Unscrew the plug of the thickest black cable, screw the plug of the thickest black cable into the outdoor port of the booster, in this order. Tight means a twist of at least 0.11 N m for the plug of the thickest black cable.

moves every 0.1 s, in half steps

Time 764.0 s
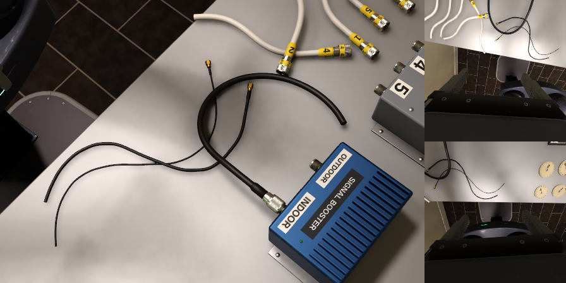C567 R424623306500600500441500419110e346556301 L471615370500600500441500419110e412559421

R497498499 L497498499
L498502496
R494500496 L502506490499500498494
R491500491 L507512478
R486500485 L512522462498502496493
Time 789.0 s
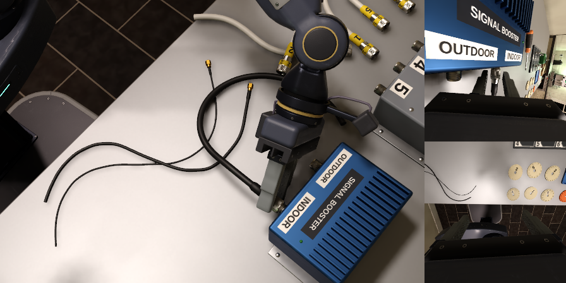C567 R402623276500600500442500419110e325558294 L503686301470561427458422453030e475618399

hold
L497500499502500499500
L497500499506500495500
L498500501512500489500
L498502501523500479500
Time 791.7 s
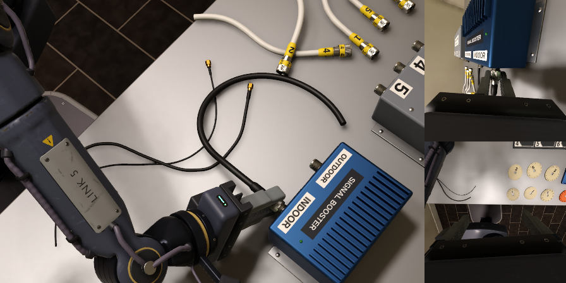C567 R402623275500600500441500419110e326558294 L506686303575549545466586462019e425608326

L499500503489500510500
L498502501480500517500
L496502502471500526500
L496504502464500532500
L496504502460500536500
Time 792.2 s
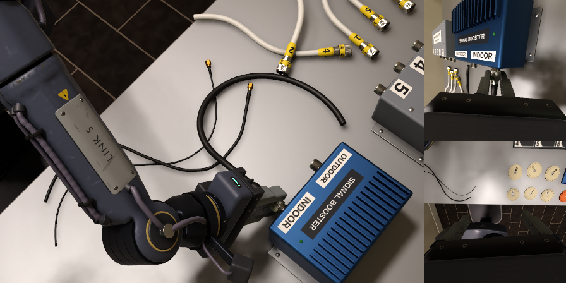C567 R402623275500600500441500419110e326558294 L505687303563571531451568445019e432597335

L496504502460500536500
L494504501460500536500
L494504501460500536500
L494502501460500536500
L494502501462498535500
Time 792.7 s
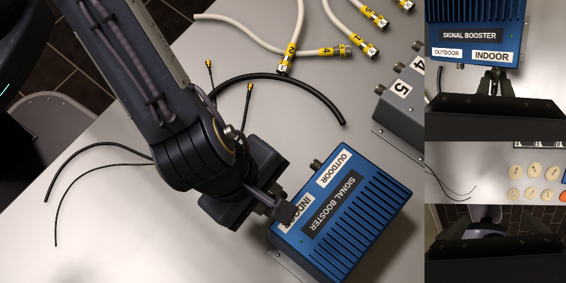C567 R402623275500600500441500419110e326558294 L504687302534594498435523428019e447588357

L494502501462498535500
L494502501461500538500
L492502502463500537500
L492500502462498535500
L492500502462500535500
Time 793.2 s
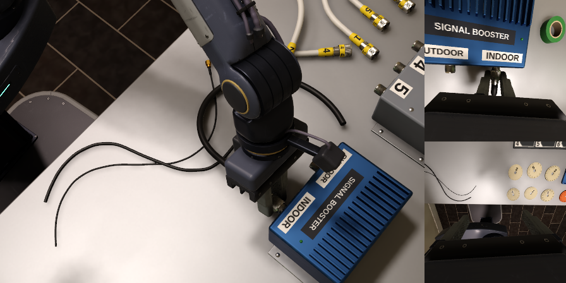C567 R402623276500600500441500419110e325558294 L504687301502593463436473429019e463594379

L491500500461500538500
L492500502463500537500
L492498502463500537500
L492498502465500533500
L492498502472500525500
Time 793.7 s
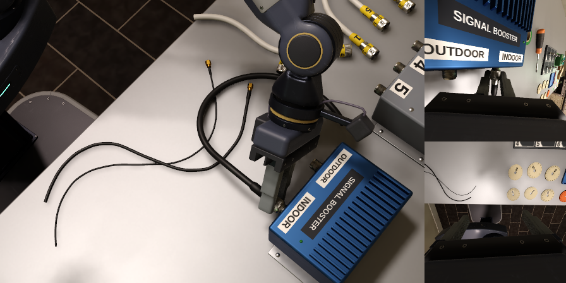C567 R402623276500600500441500419110e325558294 L503687301475569432452430447019e474612396

L493498504482502518500
L495500503493502508500
hold
L496500504
hold
L496500504501500502511
hold
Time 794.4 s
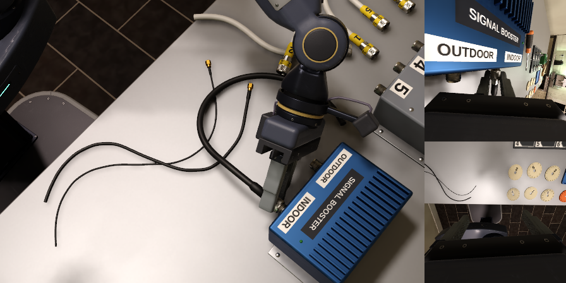C567 R402623276500600500441500419110e325558294 L503687300470561427458423453019e475618399

hold
L496500504
hold
L498500501504502496500
L498500501512500489500
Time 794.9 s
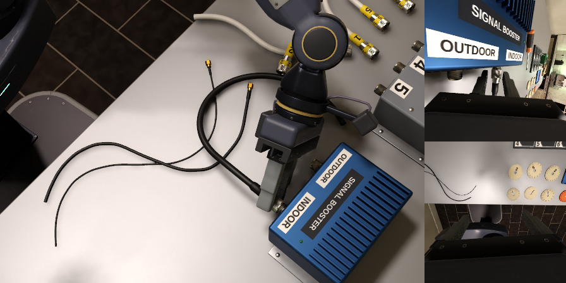C567 R402623276500600500441500419110e326558294 L503687301470562428457424452030e475617399

L498500501525500478500
L498502501536500468500
L498502501545500461500e463422436
L502502504552500456500
L503500505552500453500
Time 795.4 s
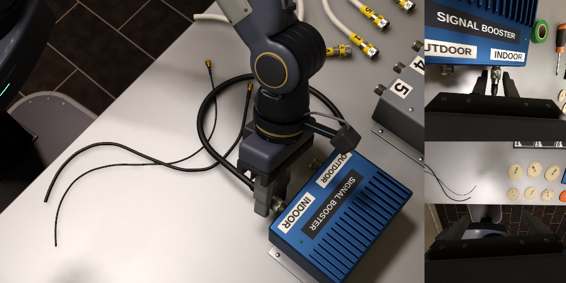C567 R402623276500600500441500419110e326558294 L503688301493589455439460431030e467599385

L503498505552500451500
L503498505554500452500
L503498505554500452500
L505498504556500451500
L503498505554498452500
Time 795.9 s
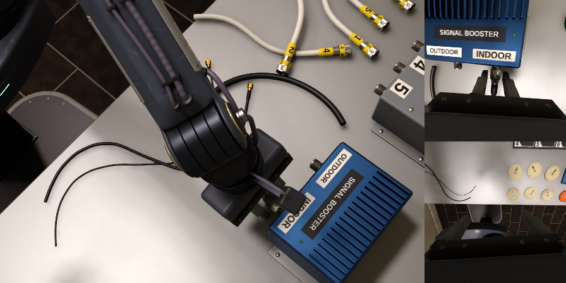C567 R402623275500600500441500419110e326558294 L504688303535594501435525428030e447589356

L503496505553500450500
L503496505553500450500
L502494504552500453500
L502496504548500458500
L500496504534498469500
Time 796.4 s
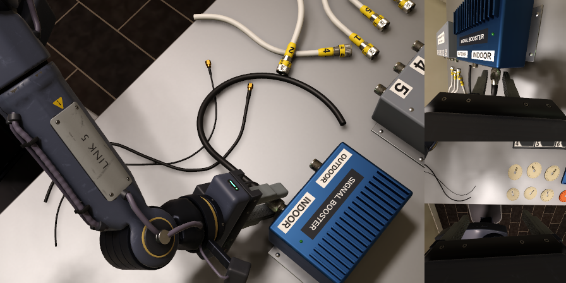C567 R402623275500600500441500419110e326558294 L505686303567565536455574450030e428602330

L499498503521498480470
L499500503512500489500
hold
hold
hold
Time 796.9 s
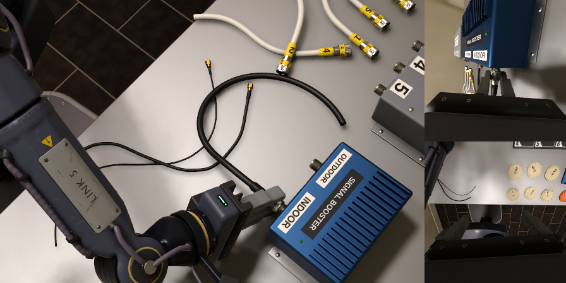C567 R402623275500600500441500419110e326558294 L506686303575549545466586462019e424608326

hold
hold
L499500503496500504500
L498500501489500510500
L496502502480500517500
L496502502471500526500
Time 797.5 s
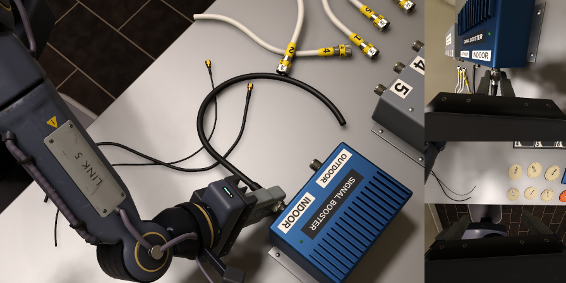C567 R402623275500600500441500419110e326558294 L505687303570561539458578453019e427604329

L496504502464500534500
L496504502460500536500
L496504500460500536500
L494502501460500536500
L494502501460498536500
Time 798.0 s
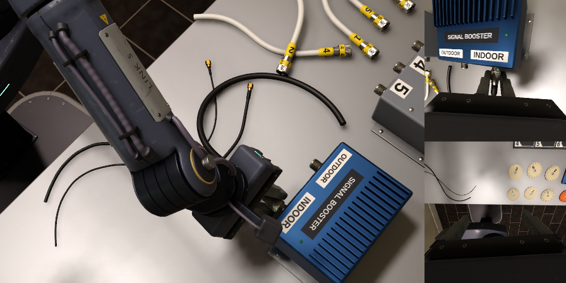C567 R402623275500600500441500419110e326558294 L505687302544589509438538431019e440590347

L494502501460498536500
L494502501460500536500
L494502501460500536500
L494502501462500535500
L492500502463498537500
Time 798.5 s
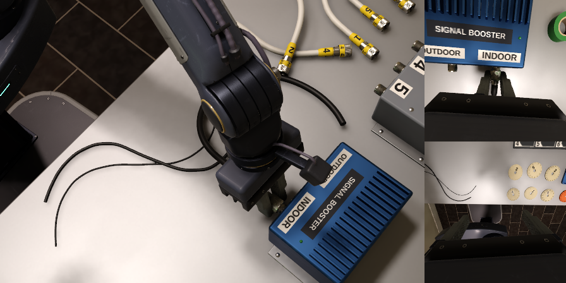C567 R402623276500600500441500419110e326558294 L504687302512596473433487427019e457590370

L492500502463498537500
L492500502461500538500
L492500502460500536500
L492498502462500535500
L492498502464500536500e539580559
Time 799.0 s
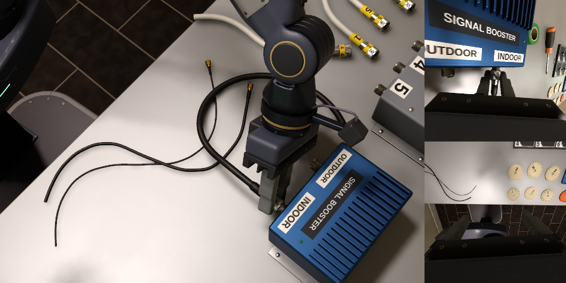C567 R402623276500600500441500419110e325558294 L503687301482577439446441440019e470604391

L492498502467500532500
L493498504472500525500
L493498504484502517500
L496498504494502510500
hold
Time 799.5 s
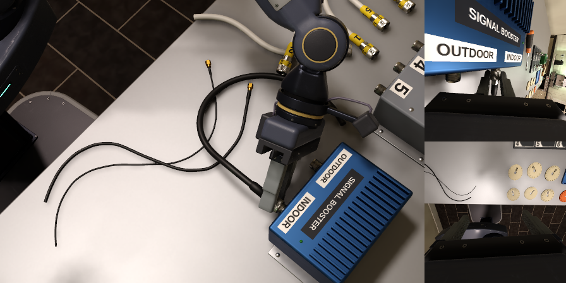C567 R402623276500600500441500419110e325558294 L503687300470561427458423453019e475618399

L496500504
hold
L496500504500500500511
hold
hold
hold
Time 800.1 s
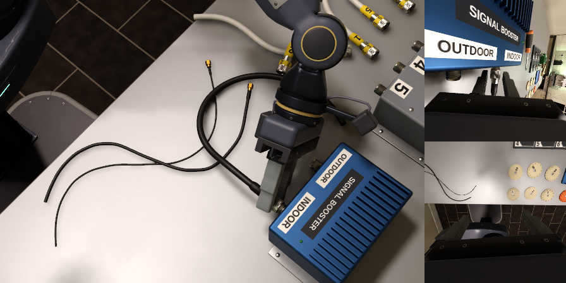C567 R402623276500600500442500419110e325558294 L503686301470561426458423453030e475618400

hold
L498502501505500497500
L498500501513500491500
L498500501525502478500
L498502501537502468500
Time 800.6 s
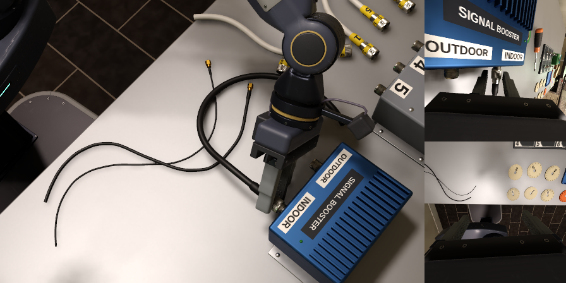C567 R402623276500600500441500419110e326558294 L503687301477573436449435444030e474612396

L499502503546500459500
L502502504551500454500
L503500505552500453500
L503498505552498453500
L503498505553498450500
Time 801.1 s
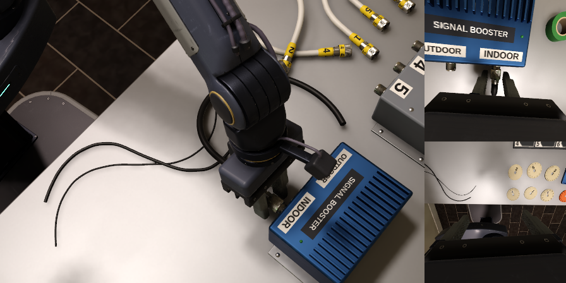C567 R402623276500600500441500419110e326558294 L504688302514596477434492426030e459591373

L503498505554500452500
L503498505554500452500
L504498504554500452500
L503498505556500451500
L503496505554500452500
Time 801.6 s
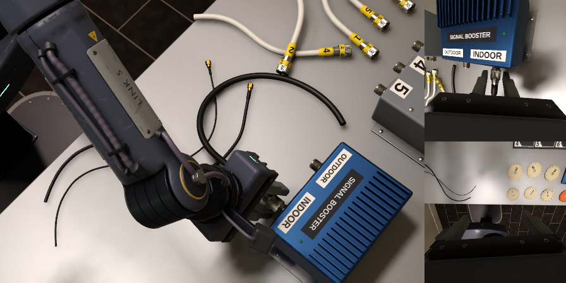C567 R402623275500600500441500419110e326558294 L505687303555580523444556438030e437592344

L502494504551500454500e439566410
L500496504545498457500
L500498504535500467500
L499498503521500480470
L500498504512500492500
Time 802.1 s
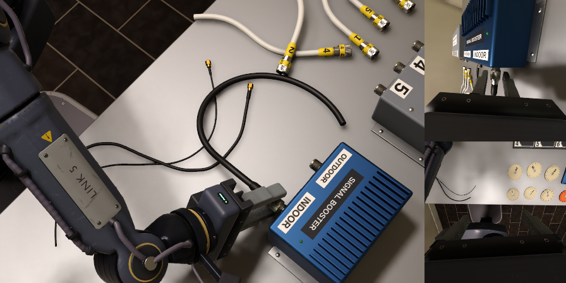C567 R402623275500600500441500419110e326557294 L505686303574550544466585461030e425607326

L499500503505500497500
hold
hold
hold
L499500503498500501500
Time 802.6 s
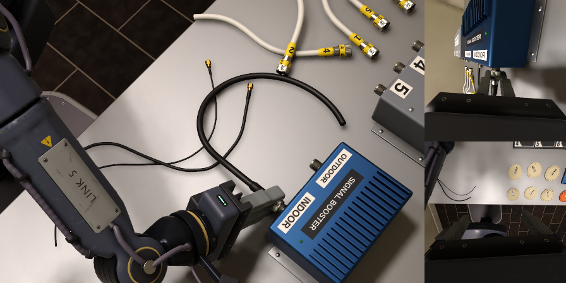C567 R402623275500600500441500419110e326557294 L505686303575549545466586462019e424608326

L499500503496500504500
L498500501489500510500
L498502501480500517500
L498502501471500526500
L496504502464500532500
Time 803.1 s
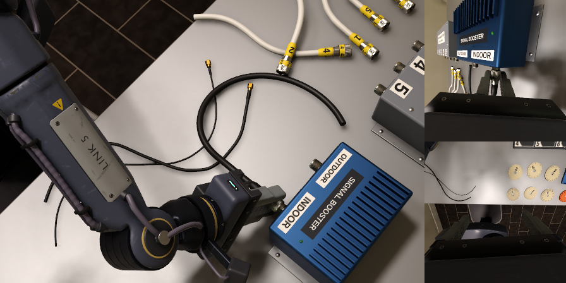C567 R402623275500600500441500419110e326557294 L505687303565568534453571448019e429601332

L496504502462500535500
L496504500460500536500
L496504500460498536500
L494502501460498536500
L494502501460500536500
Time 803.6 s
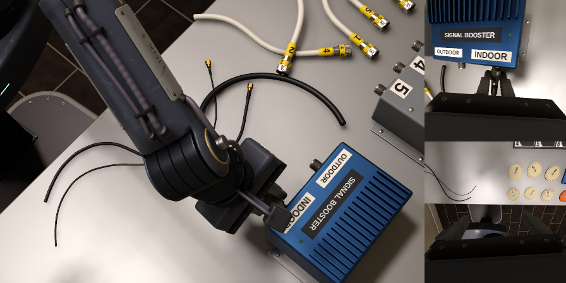C567 R402623275500600500441500419110e326557294 L504687302537593502436528429019e443589351

L494502501460500536500
L494502501462498535500
L494502501462498535500
L494500501460500536500
L494500501461500538500
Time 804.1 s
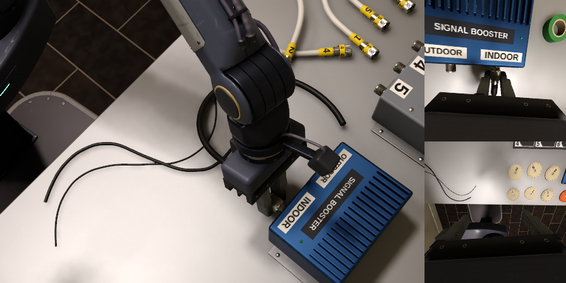C567 R402623276500600500441500419110e326558294 L504687301505594466435477428019e460592375

L492500502461500538500
L492500502462498535500
L492498502464498534500
L492498502464500536500
L492498502465502533500
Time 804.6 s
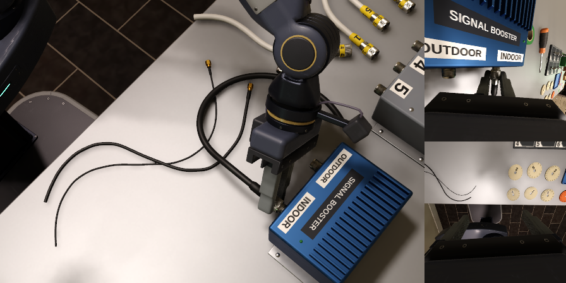C567 R402623276500600500441500419110e325558294 L503687301479575437448437442019e472608394

L494498501473500527500
L495498503484500517500
L495500503491500509500
L496500504
hold
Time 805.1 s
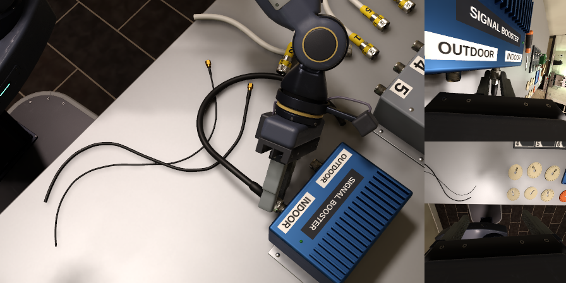C567 R402623276500600500442500419110e325557294 L503687301470561426458422453019e475617399

hold
L496500504503502501511
hold
hold
L496500504500500500500
hold
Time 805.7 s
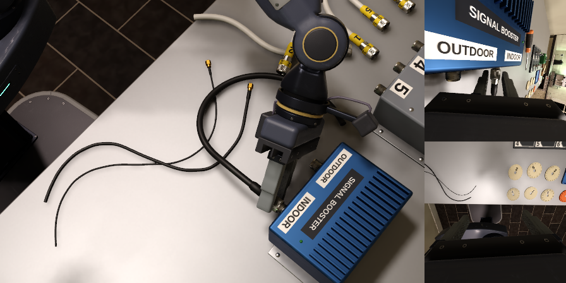C567 R402623276500600500441500419110e325557294 L502686301470561427458422453030e475617399

hold
L498502501504500498500
L498500501508500494500
L498500501517500485500
L498502501531502473500e481444463
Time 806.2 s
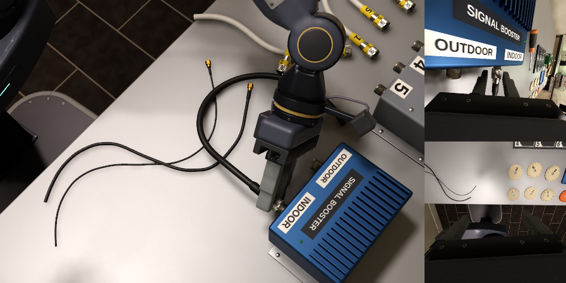C567 R402623276500600500441500419110e326557294 L503687301473567431454428448030e474613397

L499502503544500462500
L501502502550500457500
L502500504552500453500
L503500505554500452500
L503498505552500453500
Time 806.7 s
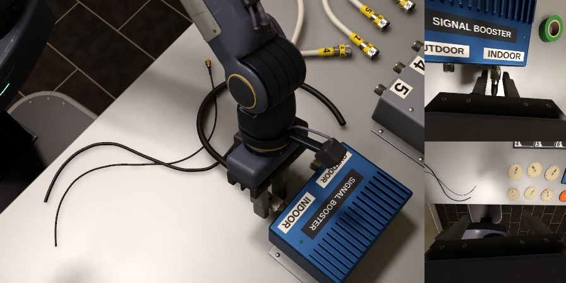C567 R402623276500600500441500419110e326557294 L503688302506595468435479427030e461593376

L503498505554500452500
L503498505556498451500
L504496504555498450500
L503496505553500450500
L503496505556500451500
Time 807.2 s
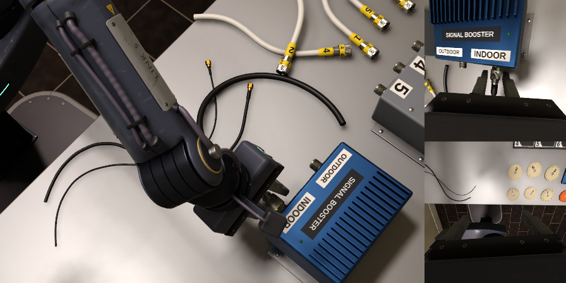C567 R402623275500600500441500419110e326557294 L505687303547587514440544433030e439590346

L503496505554500452500
L502496504549500455500
L500496504541500461500
L500496504528498475500
L500498504517498485470
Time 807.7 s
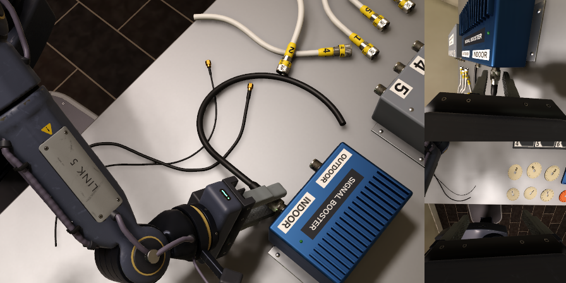C567 R402623275500600500441500419110e326557294 L505686303573553543464584459030e424606327

L499498503508500494500
hold
hold
hold
hold
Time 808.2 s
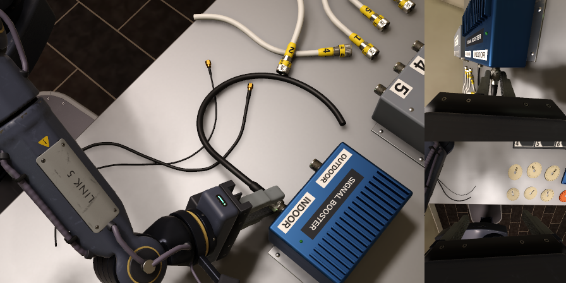C567 R402623275500600500441500419110e326557294 L505686303575549545466586462019e423608325

L499500503498500501500
L499502503494500505500e516488514
L499502503484500513500e523472524
L499502503473500523500
L496504502466500531500
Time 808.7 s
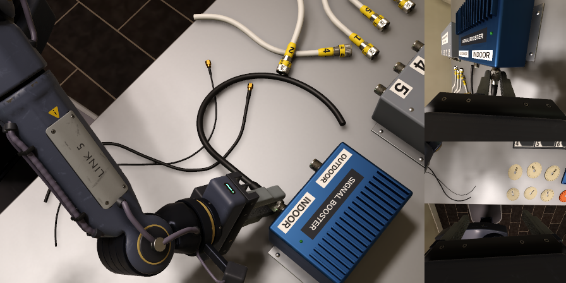C567 R402623275500600500441500419110e326558294 L505686303568564536456575450019e428602330

L496504502464500534500
L496504502460500536500
L496504502460500536500
L495504503460500536500
L494504501460498536500
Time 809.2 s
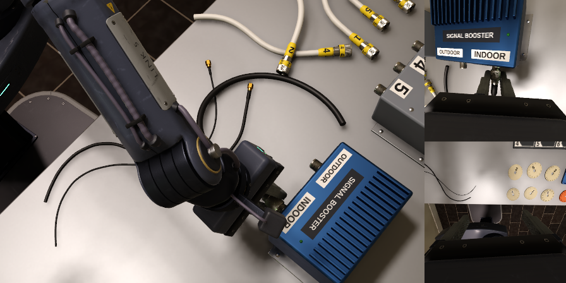C567 R402623275500600500441500419110e326558294 L504687302541591506437533430019e442589350

L494504501460498536500
L494504501461500538500
L494504501463500537500
L494502501462500535500
L492502502462500535500
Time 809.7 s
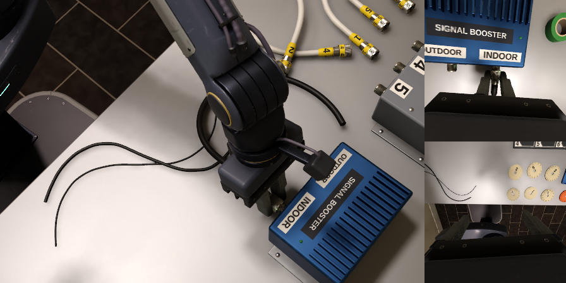C567 R402623276500600500441500419110e326558294 L504687302508595469434482427019e458591373

L492502502461500538500
L491502500461500538500
L491500500461500538500
L491500500463500537500
L492500502464500536500
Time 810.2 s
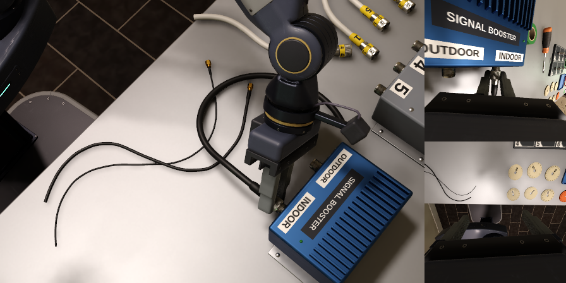C567 R402623276500600500441500419110e325558294 L503687301479575437448437443019e471606392

L492500502469500531500
L492500502480500522500
L493500504488500513500
hold
hold
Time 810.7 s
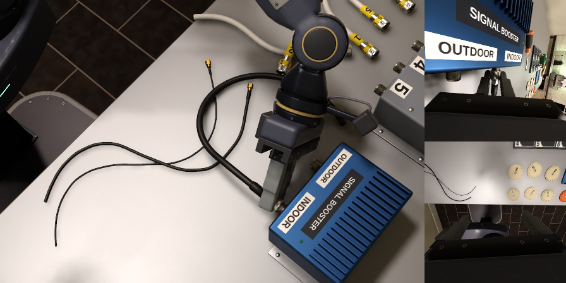C567 R402623276500600500442500419110e325558294 L503686301470561427458423453019e475617399

hold
L493500504501502502511
hold
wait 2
L499500503
hold
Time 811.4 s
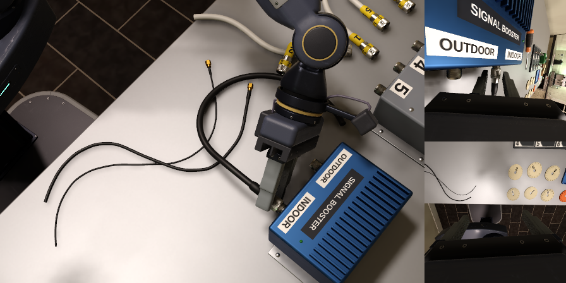C567 R402623276500600500442500419110e326558294 L502686301469561427458422453030e475617399

L498500501503500496500
L498500501509500491500
L498502501520500483500
L498502501533500472500
L499502503544500462500
